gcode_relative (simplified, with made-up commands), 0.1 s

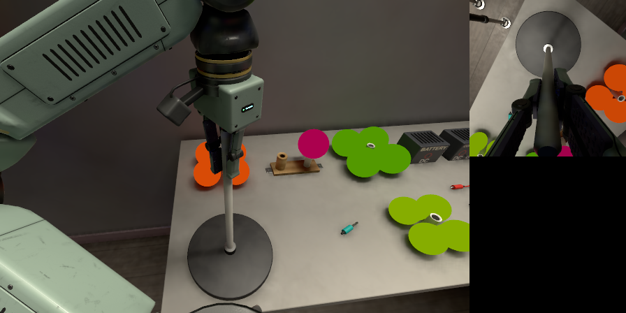R 491 -25 322, 0 0 -100, 84 55 -1, 14. Base. Head -6 42. Camera 239 -9 566, 74 -8 -67, -11 -99 0

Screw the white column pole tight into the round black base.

G91 G1 X0.0 Y0.0 Z0.0 A0.0 B0.0 C0.0 S28.1
